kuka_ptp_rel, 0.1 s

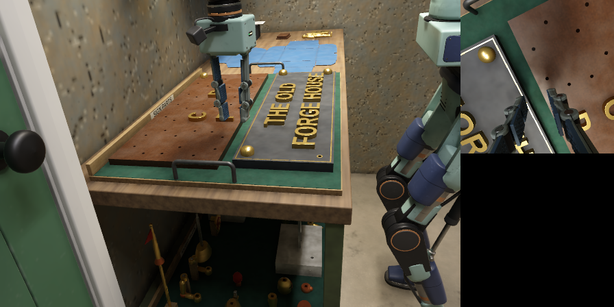R joints -57 57 -35 69 32 63 121, 517 390 931, 0 0 -100, 99 -17 0, 34. Torso joints 397. Base. Camera 318 1087 1202, 26 -85 -46, -96 -25 -9

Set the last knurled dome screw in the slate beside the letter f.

PTP_REL {A1 2.04, A2 -0.70, A3 0.44, A4 1.11, A5 -0.51, A6 -0.65, A7 -6.50}
